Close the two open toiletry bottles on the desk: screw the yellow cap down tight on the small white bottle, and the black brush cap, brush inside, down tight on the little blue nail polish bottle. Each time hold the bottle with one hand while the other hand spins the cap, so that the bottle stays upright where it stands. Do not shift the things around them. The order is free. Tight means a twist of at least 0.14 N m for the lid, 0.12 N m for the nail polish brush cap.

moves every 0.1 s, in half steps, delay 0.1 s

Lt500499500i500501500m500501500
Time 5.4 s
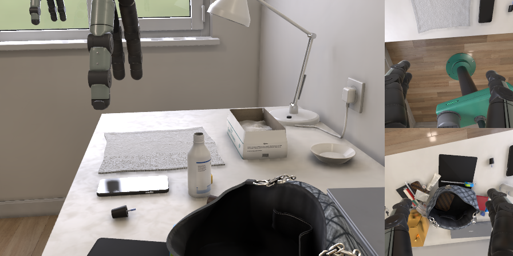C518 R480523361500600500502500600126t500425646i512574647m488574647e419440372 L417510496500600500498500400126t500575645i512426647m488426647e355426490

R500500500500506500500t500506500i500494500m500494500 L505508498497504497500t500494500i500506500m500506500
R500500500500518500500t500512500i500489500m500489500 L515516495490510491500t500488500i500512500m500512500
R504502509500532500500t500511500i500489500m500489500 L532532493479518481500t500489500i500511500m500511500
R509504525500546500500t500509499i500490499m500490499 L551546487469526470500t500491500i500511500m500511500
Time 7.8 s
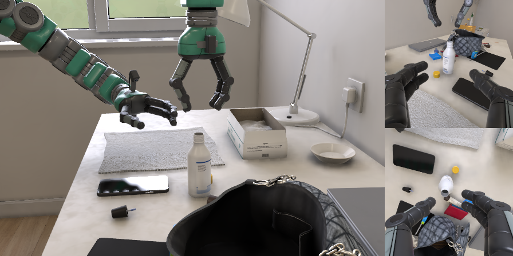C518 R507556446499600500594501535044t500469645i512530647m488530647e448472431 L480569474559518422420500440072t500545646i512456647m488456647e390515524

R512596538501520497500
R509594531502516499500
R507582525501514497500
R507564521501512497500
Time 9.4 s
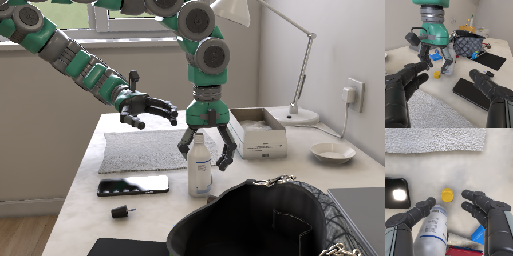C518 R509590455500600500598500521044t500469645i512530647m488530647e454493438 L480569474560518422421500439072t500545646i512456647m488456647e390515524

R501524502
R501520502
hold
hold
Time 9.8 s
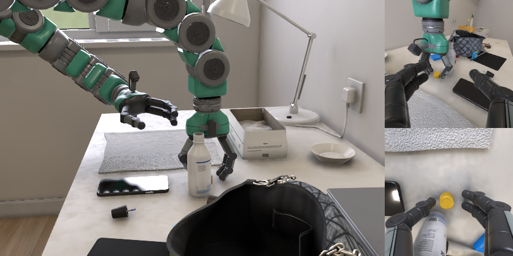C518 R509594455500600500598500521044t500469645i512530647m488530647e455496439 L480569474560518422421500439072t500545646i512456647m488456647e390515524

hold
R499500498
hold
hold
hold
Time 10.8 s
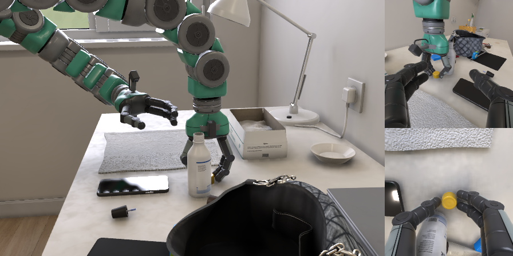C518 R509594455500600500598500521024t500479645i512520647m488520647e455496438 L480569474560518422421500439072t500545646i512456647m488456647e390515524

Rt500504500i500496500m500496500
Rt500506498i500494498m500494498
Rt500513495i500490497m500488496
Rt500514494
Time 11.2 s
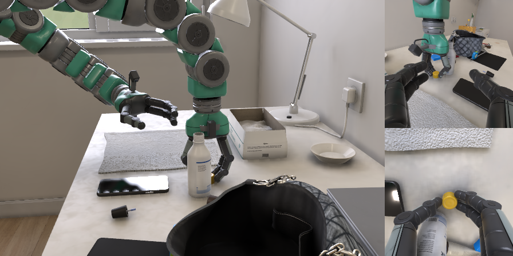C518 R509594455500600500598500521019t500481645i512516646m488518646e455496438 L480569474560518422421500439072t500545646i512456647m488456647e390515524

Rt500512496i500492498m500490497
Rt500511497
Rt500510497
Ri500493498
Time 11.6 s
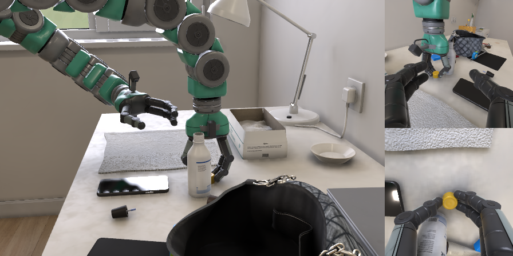C518 R509594455500600500598500521018t500482645i512516646m488518646e455496438 L480569474560518422421500439072t500545646i512456647m488456647e390515524

Rt500509496i500494497m500491497
Rt500508497i500495498m500492498
hold
hold
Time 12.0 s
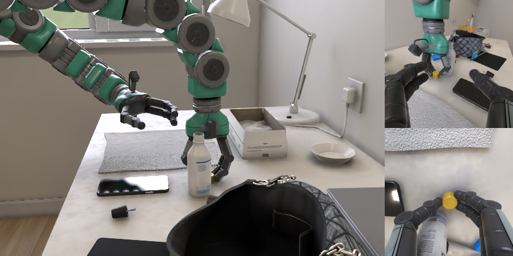C518 R509594455500600500598500521018t500482645i512516646m488518647e455496438 L480569474560518422421500439072t500545646i512456647m488456647e390515524

R500482500m500492497 L508504488e514500496
R500460500500496500500 L519508474e528500490
R500434500500486500500 L532514458e542504477
R500416500500474500500 L541520445e547514458
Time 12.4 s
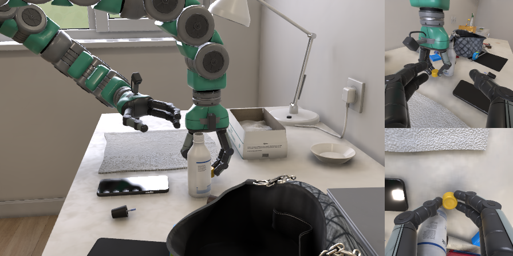C518 R509587455501600500597499525018t500482645i512516646m488518647e453491438 L484570469560517422420500439072t500545646i512456647m488456647e395516521

R503400501500460500500t500509497i500494498 L548524435500500500500
R500394500500448500500t500511496i500493498m500490497 L549526433
R499396498498440501500t500512495i500492497m500489496 L544522441
R497406497498434501500 L537516451
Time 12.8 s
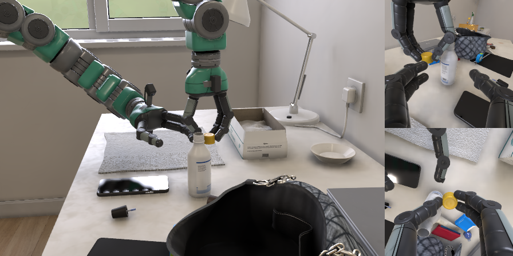C518 R509565455502600500583498556018t500482645i512516646m488518646e450478436 L493575456559517421420500440072t500545646i512456647m488456647e404522508

R496428495499430503500 L526514465
R497450493499428503500t500512495i500491497 L517508475
R497474493498428501500t500513495m500488496 L510502489
R496488491498430501500
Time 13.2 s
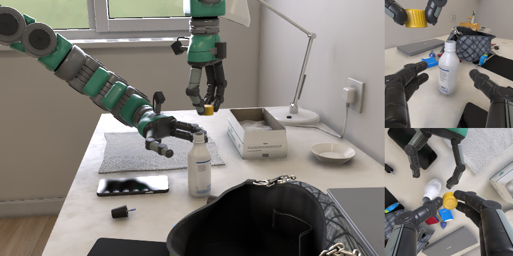C518 R508554454501600500545499589018t500482645i512516646m488518646e448473434 L497577450559517421420500440072t500545646i512456647m488456647e407525502

R494496492499430503500
R494498492501430502500
R493500490500430500500
R495500489500430500500
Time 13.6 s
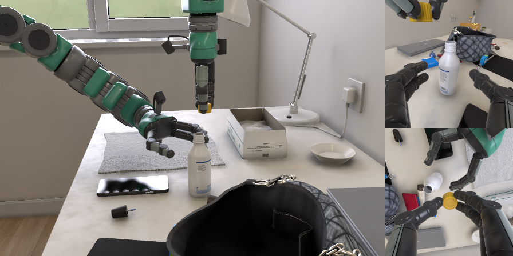C518 R507553452500600500496500600018t500482645i512516646m488518646e448471432 L497577450560517422420500440072t500545646i512456647m488456647e406525502

R496498491500430500500
R496498491500430500500
R496498491500428500500
R494500492500428500500
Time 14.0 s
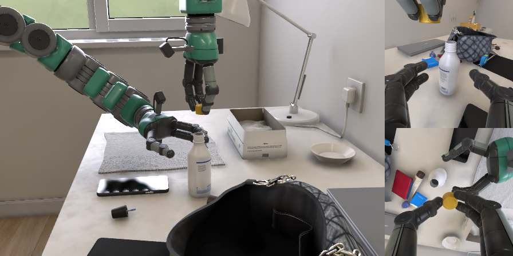C518 R506553450500600500448500585018t500482645i512516646m488518646e447470431 L497577450560517422420500440072t500545646i512456647m488456647e406525502

R493504490500430500500
R494506492500430500500
R496510491500430500500
R495514493500432500500
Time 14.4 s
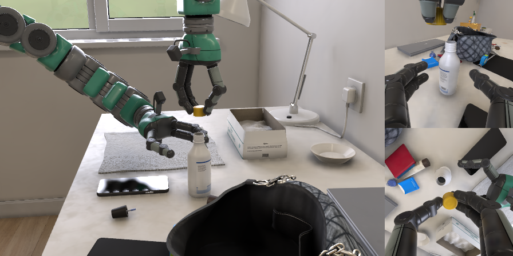C518 R505554448501600501413500550018t500482645i512516646m488518646e446469429 L497577450560517422420500440072t500545646i512456647m488456647e406525502

R496514495500438500500
R498512496499448498500
R499508498499462498500t500510497i500493498m500490497
R500506500500474500500t500508497i500495498m500492497
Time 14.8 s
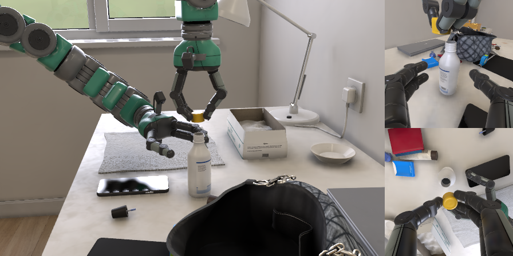C518 R504557447501600500401501512018t500482645i512516646m488518646e445469429 L497577450560517422420500440072t500545646i512456647m488456647e406525502

hold
R499502498500496500500
hold
R500500500
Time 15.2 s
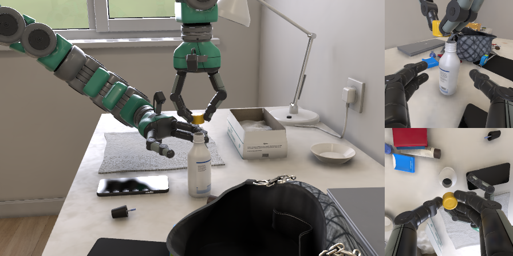C518 R504557447501600500400501508018t500482645i512516646m488518646e446469428 L497577450560517422420500440072t500545646i512456647m488456647e406525502

L501502497
L509506490
L515510478
L521514469
L522516466
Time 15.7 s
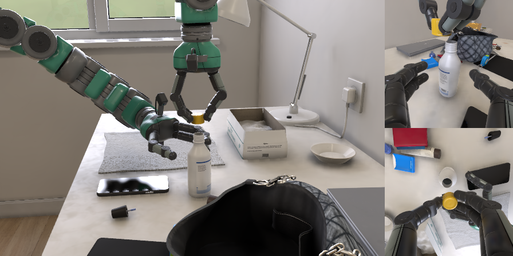C518 R504557447501600500400501508018t500482645i512516646m488518646e446470429 L500578448559517421420500440072t500545646i512456647m488456647e409528498

L520514471
L517508479
L510504487500500500500
hold
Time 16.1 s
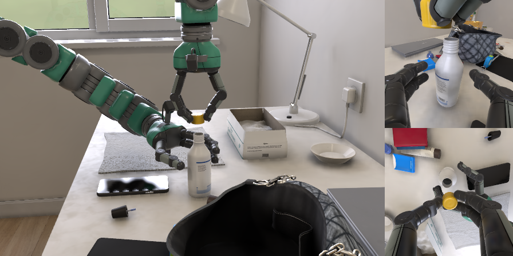C518 R504557447501600500400501508018t500482645i512516646m488518646e446470429 L503580442559517421420500440072t500545646i512456647m488456647e411531494

L500502500
hold
hold
hold
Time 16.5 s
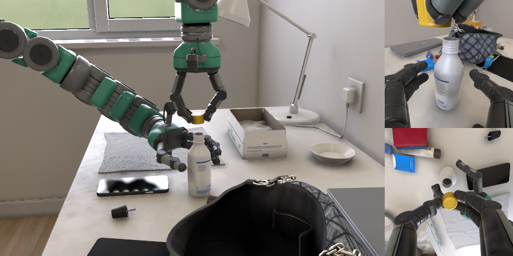C518 R504557447501600500400501508018t500482645i512516646m488518646e446470429 L504581442559517421420500440072t500545646i512456647m488456647e411531494

Lt500496500i500505500m500505500
hold
Li500505500m500505500
Lt500495500i500505500m500505500
Li500505500m500505500
Lt500495500i500505500m500505500
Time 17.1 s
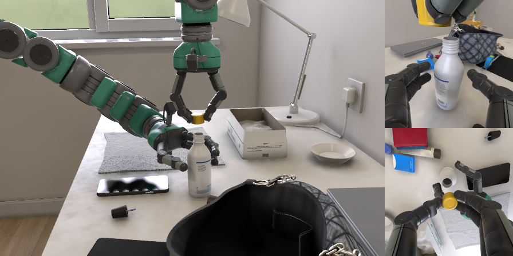C518 R504557447501600500400501508018t500482645i512516646m488518646e446470429 L504581442559517421420500440060t500539646i512462647m488462647e411531494

Lt500495500i500505500m500505500
Lt500494500i500505500m500505500
Lt500494500i500506500m500506500
Lt500494500i500506500m500506500
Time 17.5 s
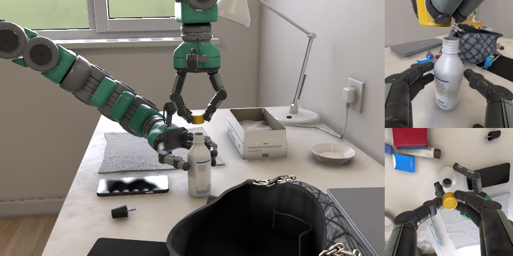C518 R504557447501600500400501508018t500482645i512516646m488518646e446470429 L504581442559517421420500440048t500533646i512468647m488468647e411531494

Lt500493500i500506500m500506500
Lt500495498i500503499m500504499
Lt500486495i500510497m500510497
Lt500477492i500517495m500517495
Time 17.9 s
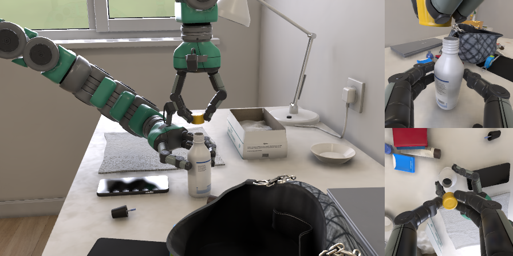C518 R504557447501600500400501508018t500482645i512516646m488518646e446470429 L504581442559517421420500440042t500530646i512471647m488470647e411531494

Lt500475491i500519494m500520494
hold
Li500519494
Lm500520494
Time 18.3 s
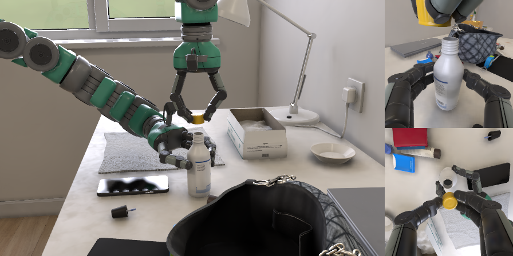C518 R504557447501600500400501508018t500482645i512516646m488518646e446470429 L504581442559517421420500440040t500528645i512472646m488471647e411531494

hold
R499502494
R501504482
R501508473
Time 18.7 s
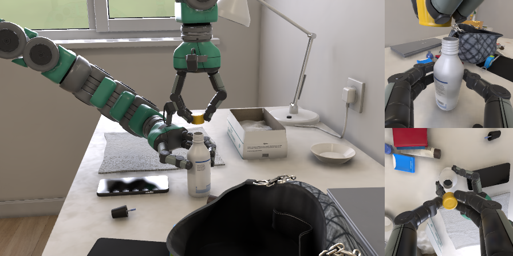C518 R504557446501600500400501508018t500482645i512516646m488518646e446469428 L504581442559517421420500440039t500528645i512472646m488471647e411531494

R501512471
R499514478
R499514487
R501514497
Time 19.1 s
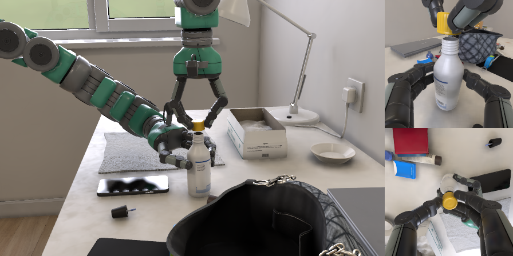C518 R504560441501600501400501508018t500482645i512516646m488518646e446470425 L504581442559517421420500440039t500528645i512472646m488471647e411531494

R503514501
R501516502t500510496i500495499m500491497
R500516500
R500512500
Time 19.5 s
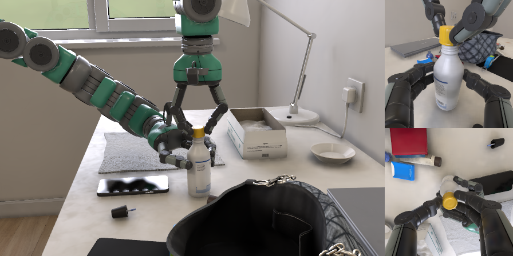C518 R504564441501600500400501508018t500482645i512517646m488518646e447471425 L504581442559517421420500440039t500528645i512472646m488471647e411531494

hold
Ri500494498m500490497
Rt500512496i500493498m500489497
Rt500513495i500492498m500488496
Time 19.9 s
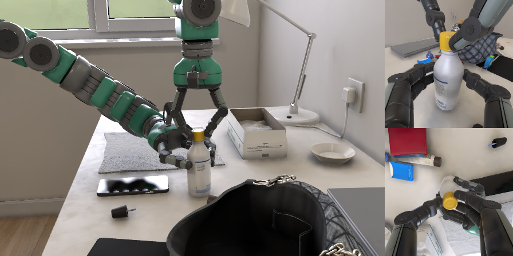C518 R504564441501600500400501508018t500482645i512516646m488518646e447472425 L504581442559517421420500440039t500528645i512472646m488471647e411531494

R500502500500510500500t500514495
R500502500500528500500
R500502500500550500500t500513495
R500502500500572500500
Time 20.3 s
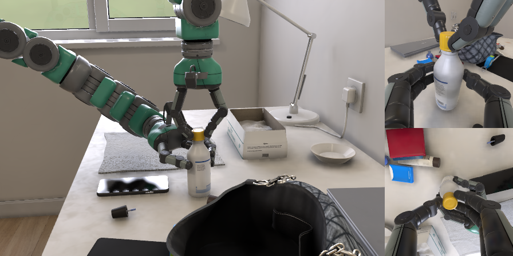C518 R504564441501600500404500526018t500482645i512516646m488518646e447472425 L504581442559517421420500440039t500528645i512472646m488471647e411531494

R500502500499588498500
R500502500499594498500t500511496i500494498m500490497
R500502500500594500500
R500502500500592500500
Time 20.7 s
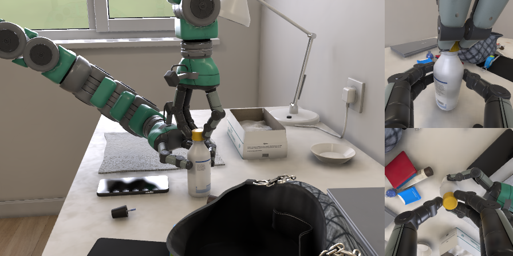C518 R504564441501600500432501573018t500482645i512516646m488518646e446471426 L504581442559517421420500440039t500528645i512472646m488471647e411531494

R502502499500592500500
R502502499500594500500
R499502498500594500500
R500502500500592500500
